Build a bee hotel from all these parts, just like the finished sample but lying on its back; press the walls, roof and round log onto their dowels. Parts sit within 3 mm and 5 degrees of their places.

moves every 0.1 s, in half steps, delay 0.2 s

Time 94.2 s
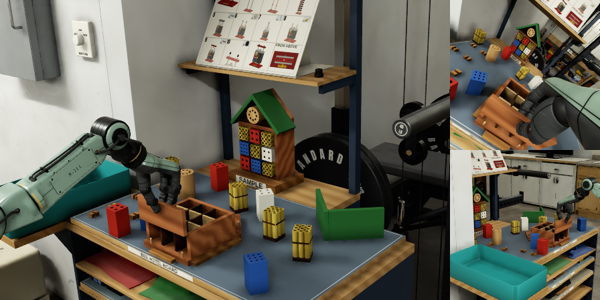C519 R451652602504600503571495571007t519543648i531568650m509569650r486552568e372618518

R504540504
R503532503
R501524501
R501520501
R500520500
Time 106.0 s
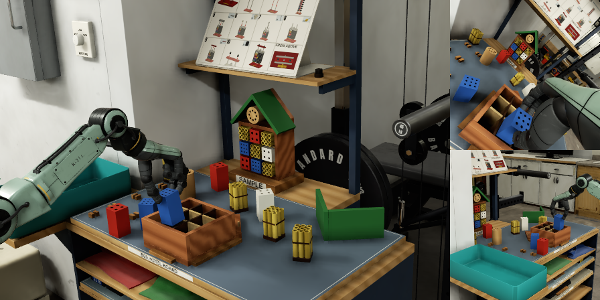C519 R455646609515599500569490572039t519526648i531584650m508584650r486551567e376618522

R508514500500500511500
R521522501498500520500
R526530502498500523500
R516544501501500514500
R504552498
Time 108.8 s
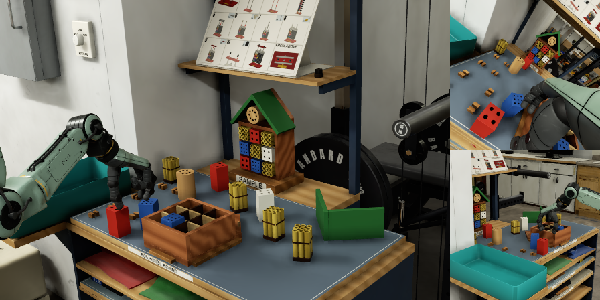C519 R425657632501600500569499572061t519516649i531596650m508596650r486548579e377618527

R471514522
R488508508
hold
R500500500
hold
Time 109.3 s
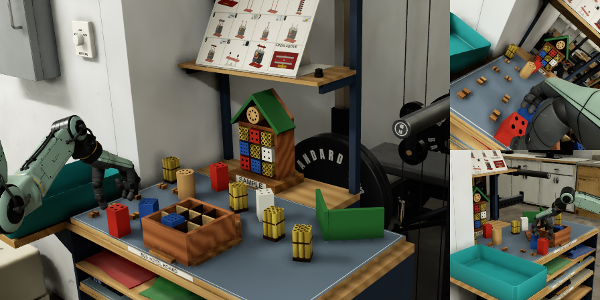C519 R415660639501600500569499572061t519516649i531596650m508596650r486548580e377618531

R500502500t500502500i500498500m500498500
R503516500t500505500i500495500m500495500
R503530500t500505500m500495500
R500528500t500505500i500495500m500495500
R500520500t500504500i500496500m500495500
R500510500500500500500t500504500i500496500m500495500
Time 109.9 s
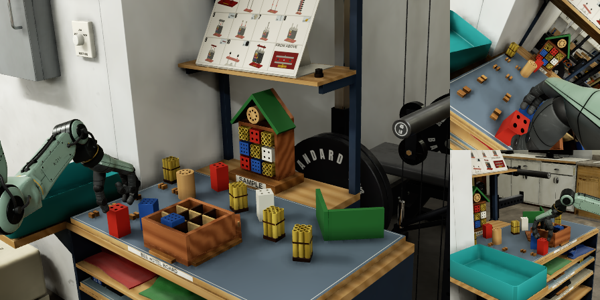C519 R415664639500600500569500572053t519520649i531592650m508592650r486548580e377618531

Rt500504500i500496500m500495500
Rt500504500i500496500m500495500
Rt500499500i500496500m500495500
Rt500501500i500501501m500499500
Rt500507499i500499500m500497499r500501499
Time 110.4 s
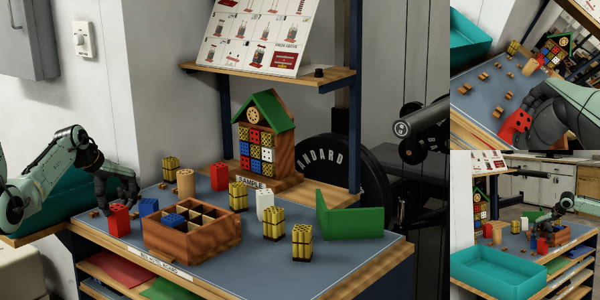C519 R415666639500600500569500572042t520524649i531586650m508585650r486548580e377618531

Rt501514498i499496499m500496498r500500497
Rt501517497i499493498m499492497r500500496
hold
Rt501516497i499492499m499491498r500500497
R500496500r500500497
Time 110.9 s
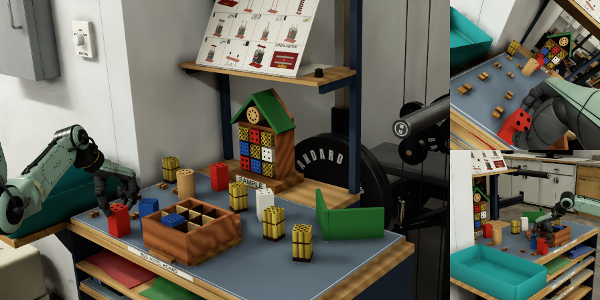C519 R415666639500600500569500572040t520526649i530585650m508584650r486548577e377618531

R503486497r500500497
R507472495i500493498r500501497
R521452486500500497500t500516497m500492497r500501497
R537436474500500494500
R551432462498500493500r500501497
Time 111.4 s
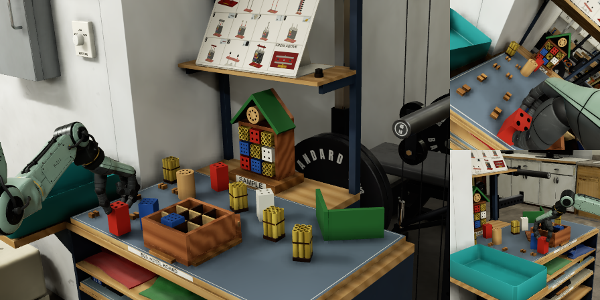C519 R416663638500600500569499572039t520526649i530584650m508583650r486548572e377618530

R559436456500500492500
R565442453501500490500
R567448453500502489500r500502499
R567462453498502490500
R562478456498500490500
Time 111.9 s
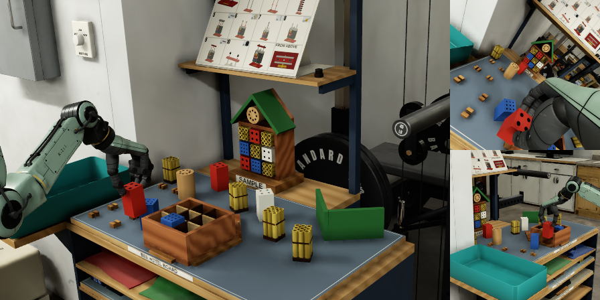C519 R431646628507600501569494572039t519525649i531584650m508584650r486550568e377618527

R544492467
R527500479500500494500
hold
R503500500
hold
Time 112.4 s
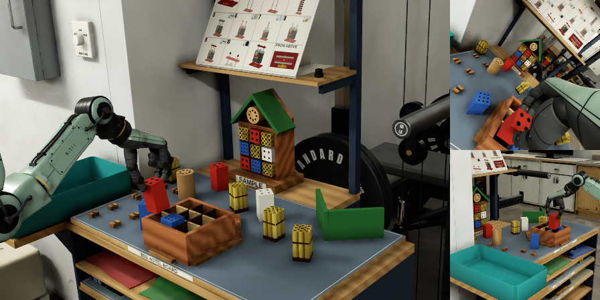C519 R445640618514599501568489572039t519525649i531584650m508584650r486552568e377618525

R500500500
R500502500
R499518501499500499500
R499534501496498499500
R493526502
